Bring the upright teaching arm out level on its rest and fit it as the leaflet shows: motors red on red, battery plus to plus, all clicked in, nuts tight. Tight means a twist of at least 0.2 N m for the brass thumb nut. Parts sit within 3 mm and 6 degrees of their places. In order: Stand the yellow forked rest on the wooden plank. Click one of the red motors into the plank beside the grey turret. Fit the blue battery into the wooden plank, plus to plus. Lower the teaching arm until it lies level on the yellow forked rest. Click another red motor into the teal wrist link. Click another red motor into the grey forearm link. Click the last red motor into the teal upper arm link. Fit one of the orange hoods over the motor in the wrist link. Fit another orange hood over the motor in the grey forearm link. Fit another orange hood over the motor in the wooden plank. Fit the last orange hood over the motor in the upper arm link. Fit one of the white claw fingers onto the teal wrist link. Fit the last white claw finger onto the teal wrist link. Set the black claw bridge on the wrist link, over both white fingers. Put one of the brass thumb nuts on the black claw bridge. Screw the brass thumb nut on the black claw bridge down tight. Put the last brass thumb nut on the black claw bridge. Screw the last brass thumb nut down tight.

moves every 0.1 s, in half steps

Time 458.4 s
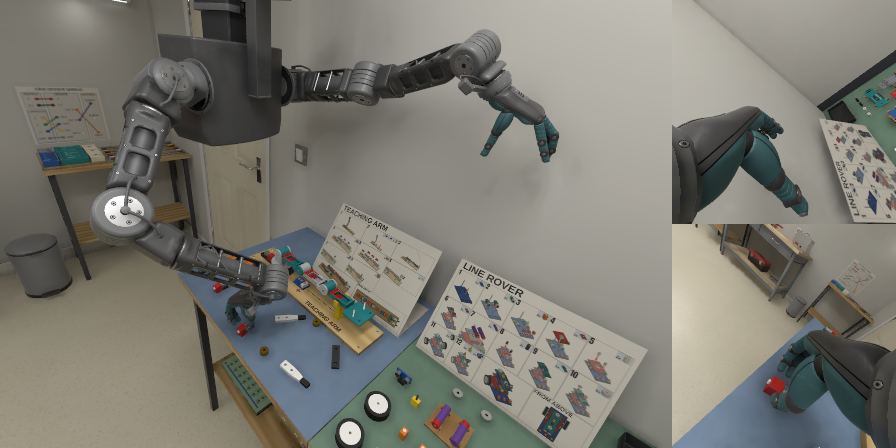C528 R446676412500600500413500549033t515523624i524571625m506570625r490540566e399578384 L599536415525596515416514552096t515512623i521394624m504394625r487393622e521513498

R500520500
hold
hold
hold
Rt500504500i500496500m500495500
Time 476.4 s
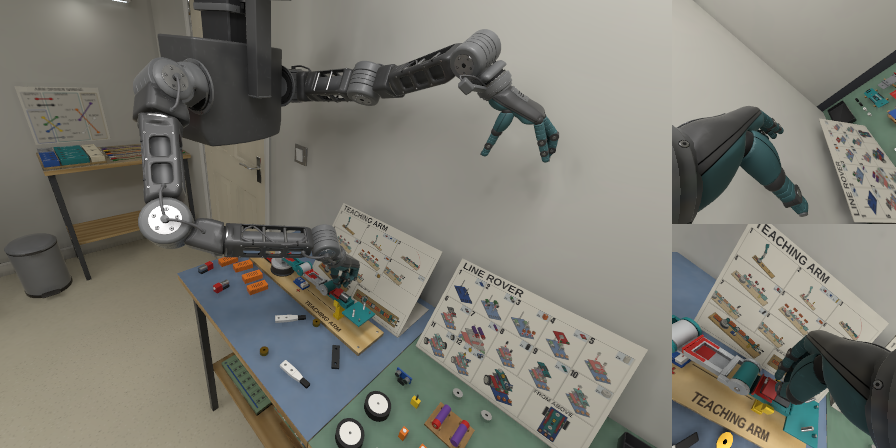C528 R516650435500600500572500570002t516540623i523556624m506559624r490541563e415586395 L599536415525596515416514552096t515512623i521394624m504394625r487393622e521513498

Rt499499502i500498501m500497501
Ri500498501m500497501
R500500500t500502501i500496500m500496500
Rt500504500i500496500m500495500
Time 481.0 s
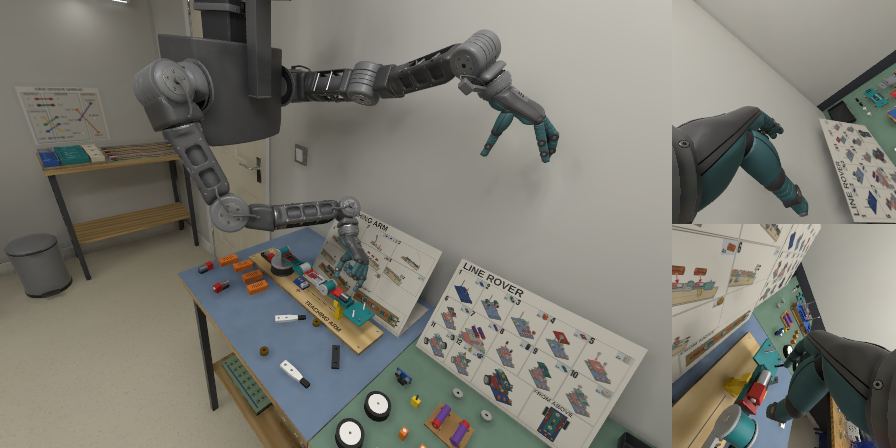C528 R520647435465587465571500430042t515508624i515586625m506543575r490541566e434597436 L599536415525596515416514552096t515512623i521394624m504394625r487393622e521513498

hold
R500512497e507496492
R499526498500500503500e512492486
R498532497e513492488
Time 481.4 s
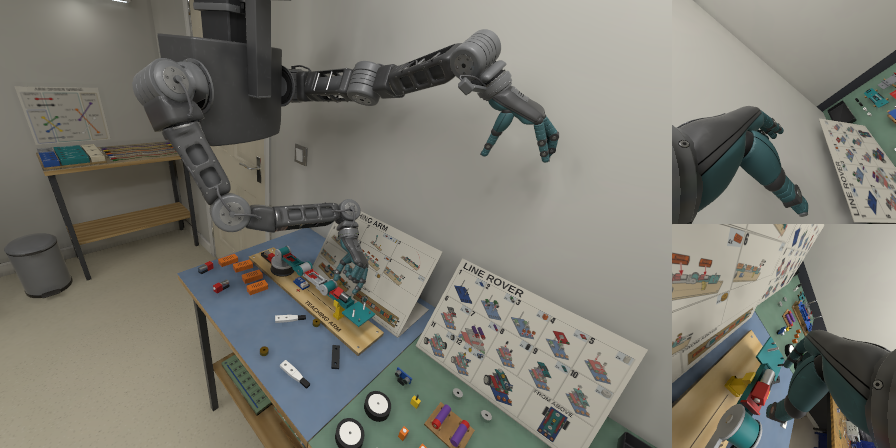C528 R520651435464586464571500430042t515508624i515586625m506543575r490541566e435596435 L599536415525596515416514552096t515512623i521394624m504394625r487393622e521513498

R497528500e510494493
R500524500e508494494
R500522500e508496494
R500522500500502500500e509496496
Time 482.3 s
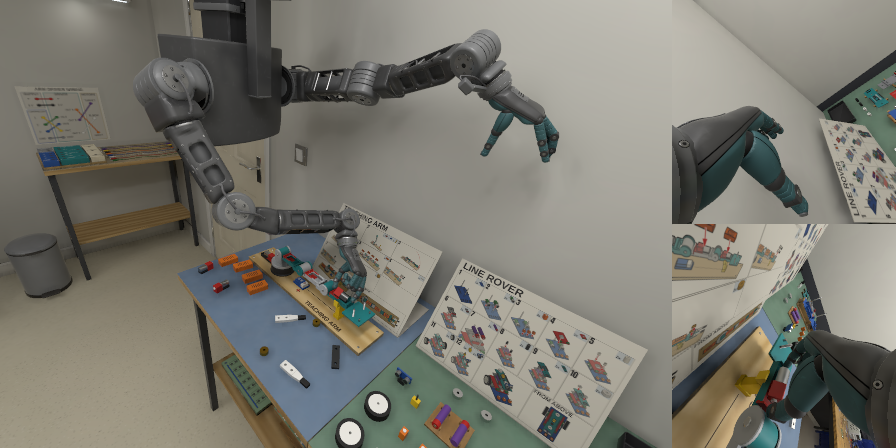C528 R520658435464586465570500429042t515508624i515586625m506543575r490541566e438594433 L599536415525596515416514552096t515512623i521394624m504394625r487393622e521513498

R500500500t500505500i500495500
hold
R500498500i500495500
Rt500503500i500499500
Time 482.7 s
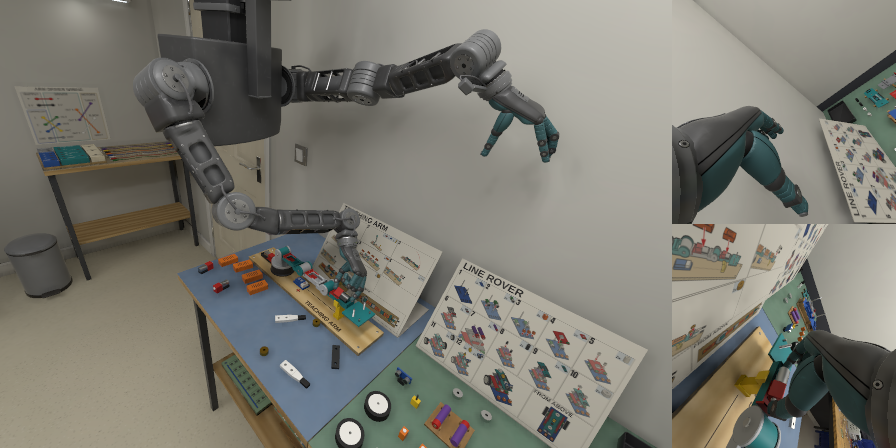C528 R520658435464586465570500429037t515512625i515583625m506543575r490541566e438594433 L599536415525596515416514552096t515512623i521394624m504394625r487393622e521513498

Rt500503500
Rt500499500
Rt501506500i501491500m500500498r500500499
Rt501514498i502483498m500500497r500500497
Rt501520497i502478497m500500497
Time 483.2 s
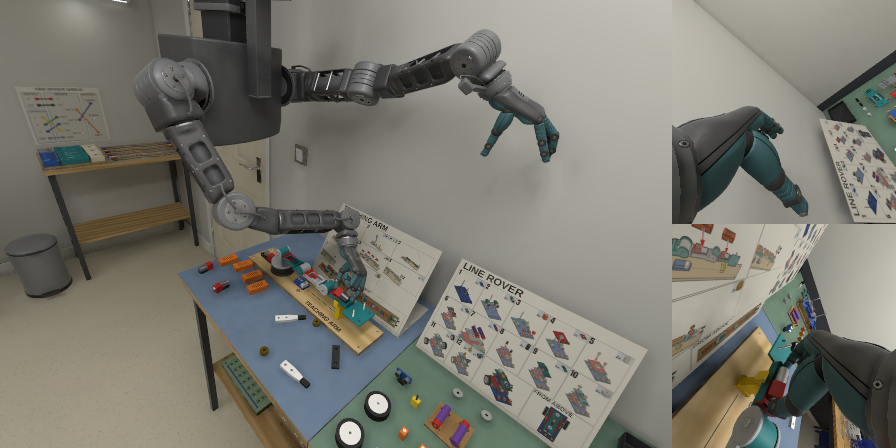C528 R520657435464586465570500429035t515514625i515583625m506544573r490541565e438594433 L599536415525596515416514552096t515512623i521394624m504394625r487393622e521513498

Rm500500497r500500497
Rm500500497r500500497
Rm500500497r500500497
Rm500500497r500500497
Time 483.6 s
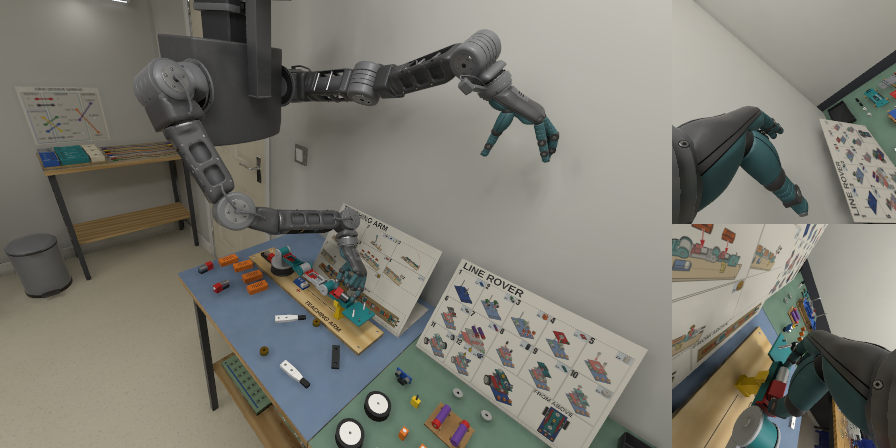C528 R520657435464586465570500429035t515514625i515583625m506544569r490541561e438594433 L599536415525596515416514552096t515512623i521394624m504394625r487393622e521513498

Rm500500497r500501497
hold
Rm500500497r500501497
hold
R498494501502500499500
R497482500505500496500m500501498r500501499
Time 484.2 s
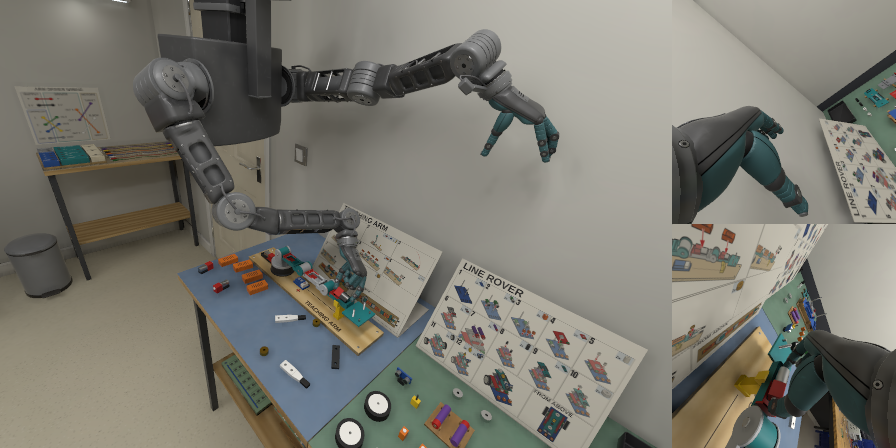C528 R520657435464587465570500429033t515515624i515583626m506544564r490542556e438594433 L599536415525596515416514552096t515512623i521394624m504394625r487393622e521513498

R496476498512500489500
R494480492523500475500t502520496i502479496
R490488490533500465500
R488494487535500461500
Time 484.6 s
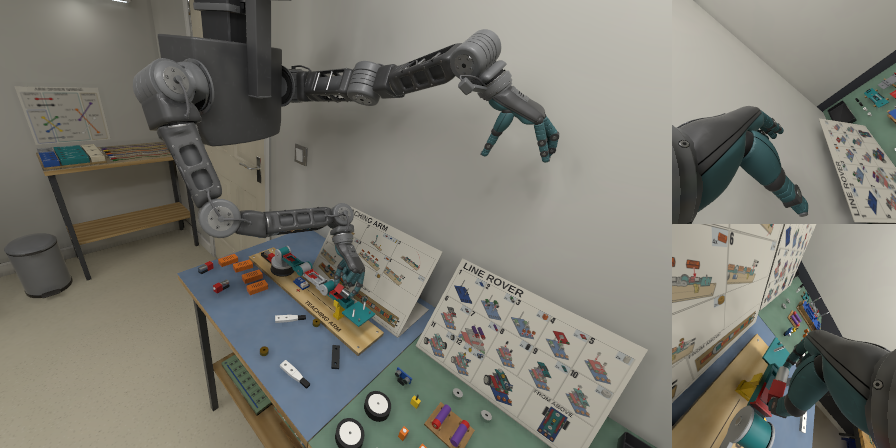C528 R519654434479595479571500429032t515515624i515579625m506545563r490543556e428597426 L599536415525596515416514552096t515512623i521394624m504394625r487393622e521513498

R489496488537500459500
R490496490537500459500
R489498488537502459500e417502460
R490500490537502459500
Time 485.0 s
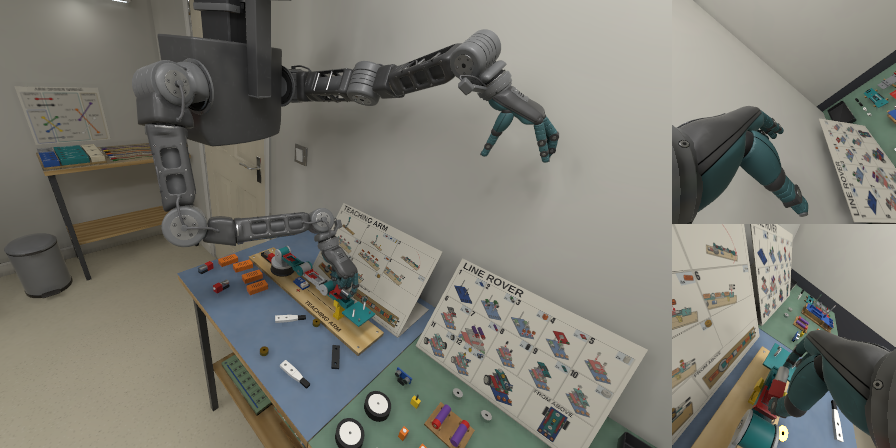C528 R518653433507600504570498429032t515515624i515579625m506545563r490543556e411600418 L599536415525596515416514552096t515512623i521394624m504394625r487393622e521513498

R490502490537500462500
R490506493533500465500
R492506493523500475500
R495504496510500487500
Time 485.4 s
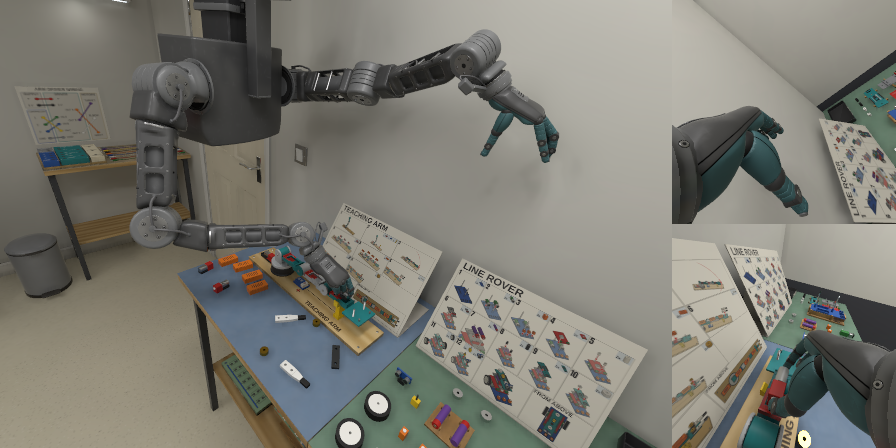C528 R517654432528593525570498428032t515515624i515579625m506545563r490543556e397599413 L599536415525596515416514552096t515512623i521394624m504394625r487393622e521513498

hold
hold
hold
R500504500500504497500t500520497
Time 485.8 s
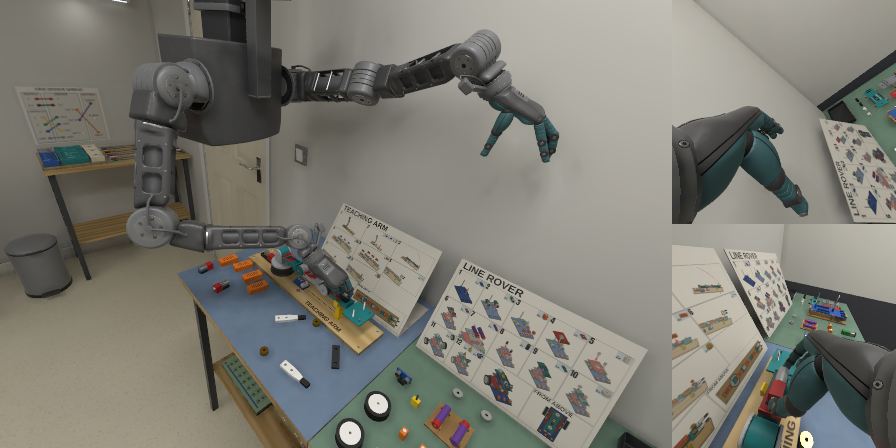C528 R517654432532591527570497428032t515515624i515579625m506545563r490543556e396599413 L599536415525596515416514552096t515512623i521394624m504394625r487393622e521513498

R500510500501504494500
R498516501502504496500
R500520500
R500520500
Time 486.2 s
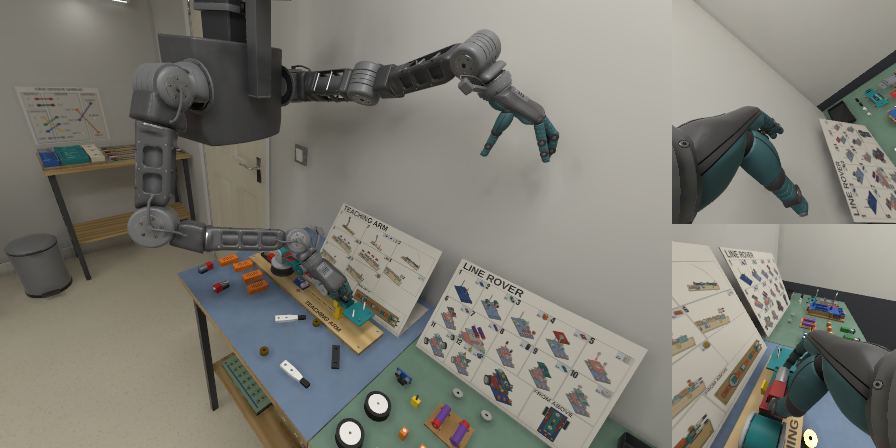C528 R517657432535590527568496427032t515515624i515579625m506545563r490543556e396600416 L599536415525596515416514552096t515512623i521394624m504394625r487393622e521513498

R497522500
R492526499
R490530500
R491530502
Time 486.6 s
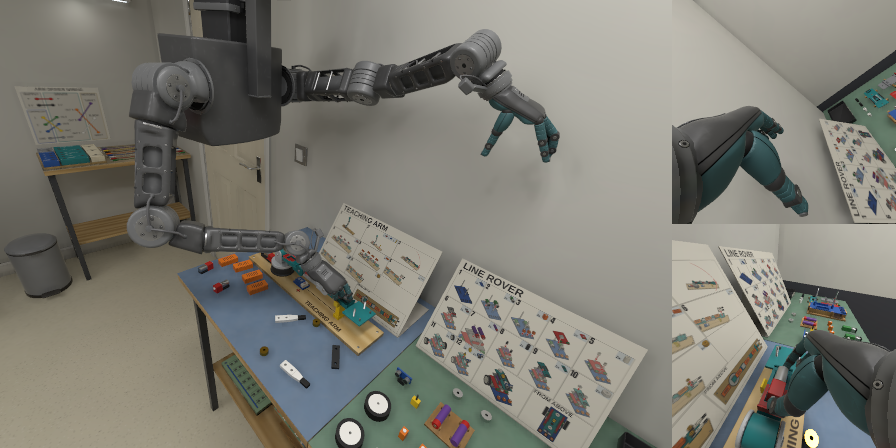C528 R517658432535589528568496427032t518515624i516579625m506545563r490543556e395600416 L599536415525596515416514552096t515512623i521394624m504394625r487393622e521513498

hold
hold
R494518502
R497508502e503502500
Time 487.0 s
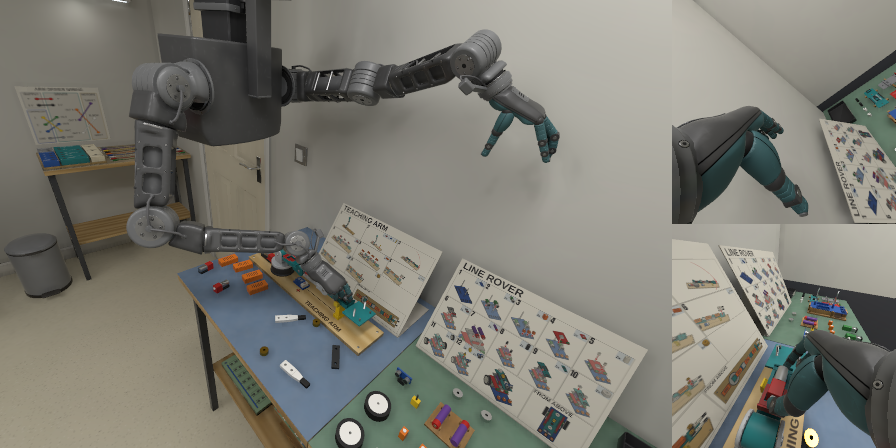C528 R517658432534590528568497427031t518516624i516579625m506545563r490543556e395600415 L599536415525596515416514552096t515512623i521394624m504394625r487393622e521513498

R500500503
R501492502t499519497
R501492502
hold
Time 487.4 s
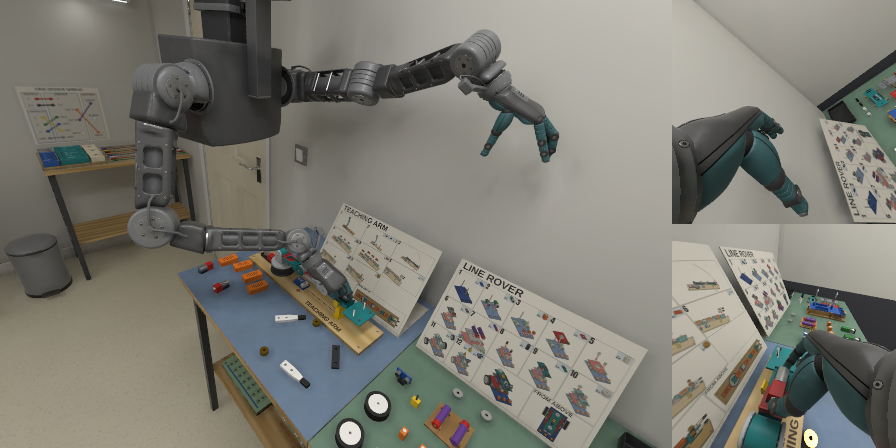C528 R517657432534590527568496427032t516515624i515579625m506545563r490543556e396600415 L599536415525596515416514552096t515512623i521394624m504394625r487393622e521513498

Rt502521497i502480497
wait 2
R500504500
R500508500
hold
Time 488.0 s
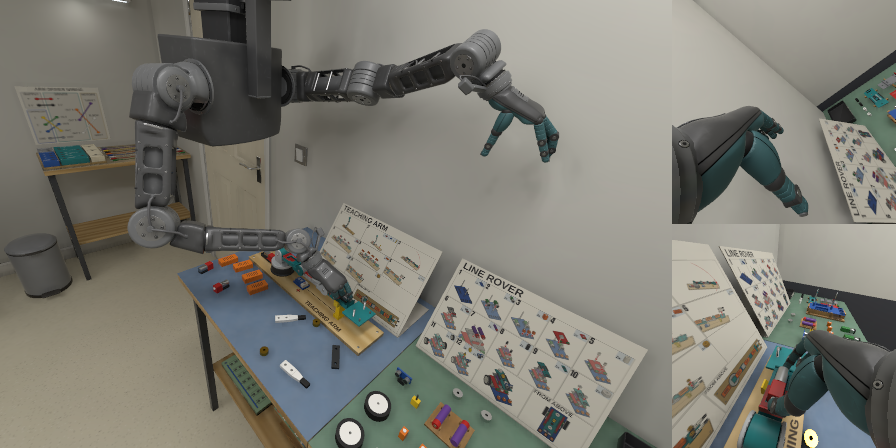C528 R517657432534590527568496427032t516515625i516579625m506545563r490543556e396600415 L599536415525596515416514552096t515512623i521394624m504394625r487393622e521513498

hold
Rt502516498i501485498
Rt500505500i500495500
Rt500499500i500501500
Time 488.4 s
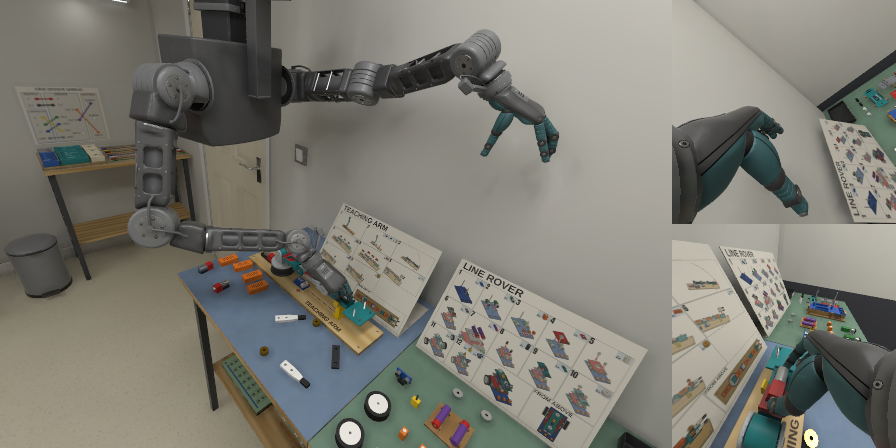C528 R517657432534590527568496427033t517515625i516580625m506545563r490543556e396600415 L599536415525596515416514552096t515512623i521394624m504394625r487393622e521513498

Rt500497500i500503500
Rt500494500i500505500
Rt499493500i500505500m500499505r500498504
Rt498494500i500502500m500498507r500497506
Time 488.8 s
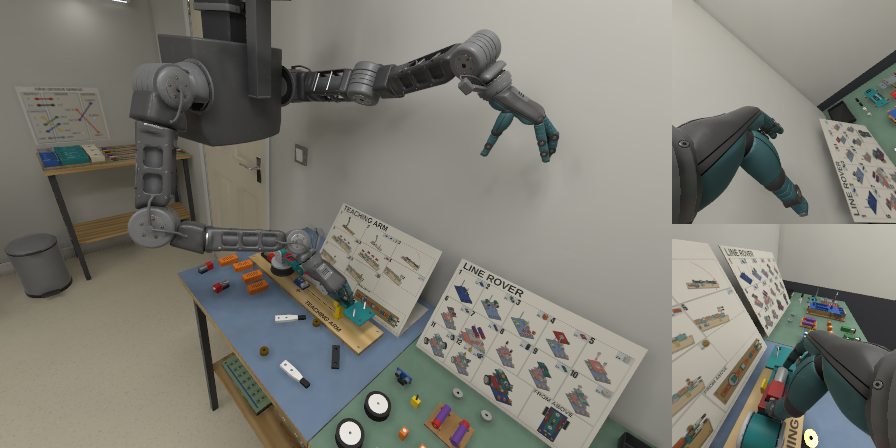C528 R517658432534590527568496427040t517510625i515585626m506544564r490542557e396600415 L599536415525596515416514552096t515512623i521394624m504394625r487393622e521513498

R500502500t498498500m500498507r500498508
Rt499500500m500500506
R500500500t499501500m500501504r500500504
R500498500m500501503
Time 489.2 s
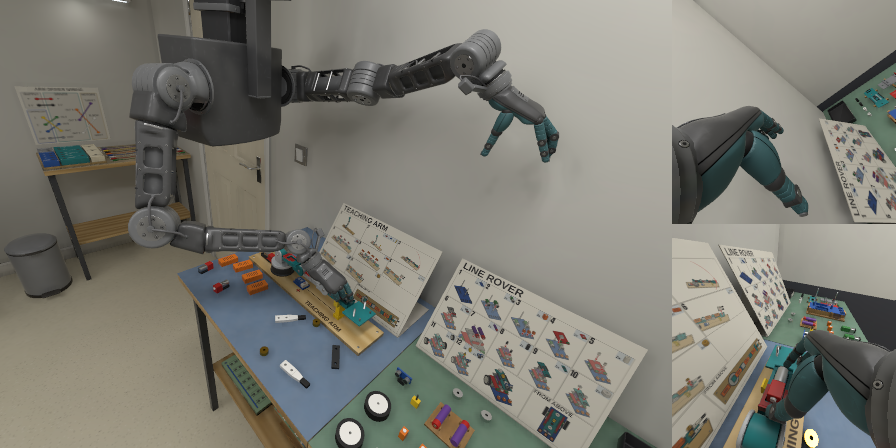C528 R517658432534590527568496427042t516508625i515585625m506543572r490540564e396600416 L599536415525596515416514552096t515512623i521394624m504394625r487393622e521513498

R500496500t499502500
R500494500
R500484500t500501500
R500472500498498501500
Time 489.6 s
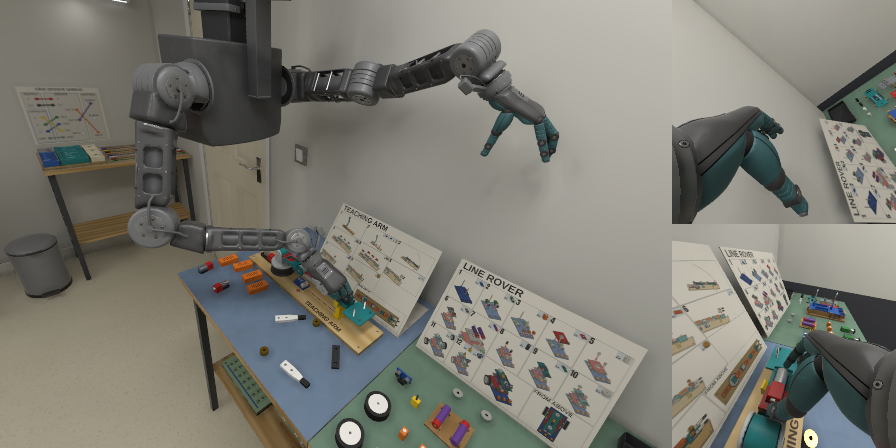C528 R517657432534590527568496427040t515509625i515585625m506543574r490540566e396600415 L599536415525596515416514552096t515512623i521394624m504394625r487393622e521513498

R502466499495488506500
R504466499492476513500
R506470501486466518500
R507474502484462519500
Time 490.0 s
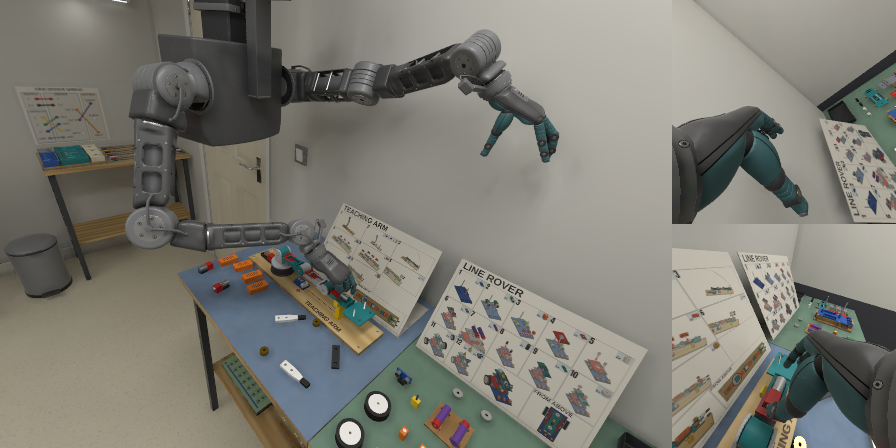C528 R517649432523594525578498437040t515509625i515585625m506543574r490540566e399597408 L599536415525596515416514552096t515512623i521394624m504394625r487393622e521513498

R504486502490474513500e529478463
Re514488482
R498500501501498502500
hold
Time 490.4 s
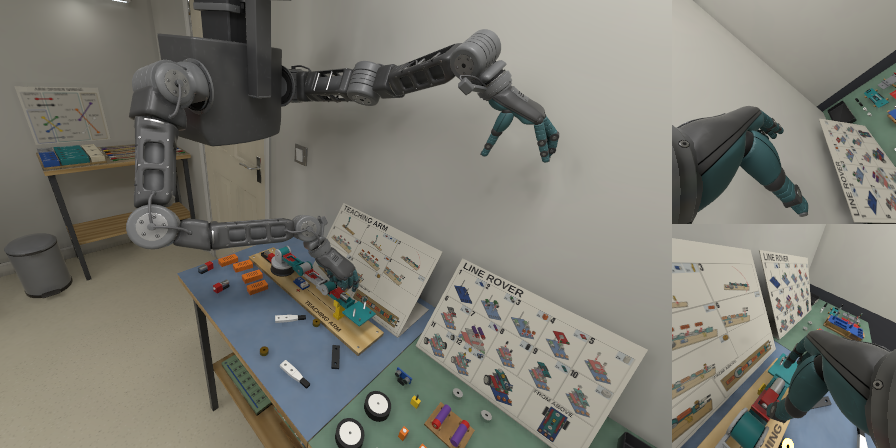C528 R517648432515596523585500447040t515509625i515585625m506543574r490540566e403594404 L599536415525596515416514552096t515512623i521394624m504394625r487393622e521513498

hold
hold
hold
Rt500499500i500501500m500500501
Rt500495501i501506501m499501512
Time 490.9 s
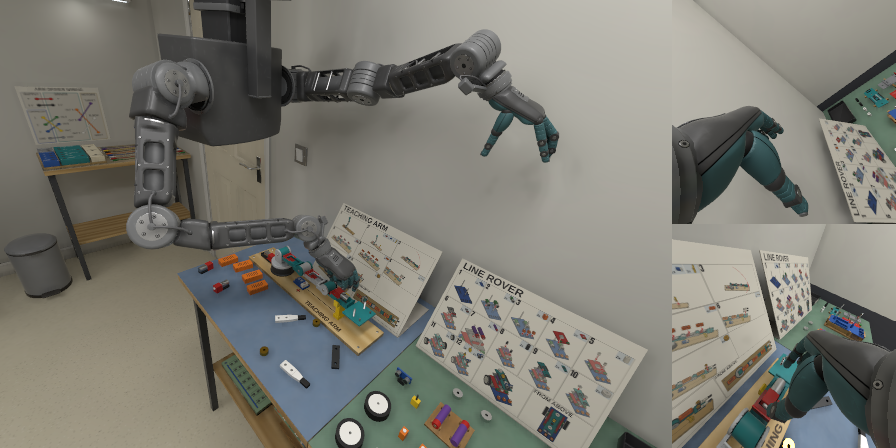C528 R517648432515596524585500447040t515509625i515585625m506543574r490540566e403594403 L599536415525596515416514552096t515512623i521394624m504394625r487393622e521513498

Rt500487500i505514500m498509532
Rt500483499i506517499m499538546
Rt500485498i506512499m501559536
Rt500491498i504507498m502545516
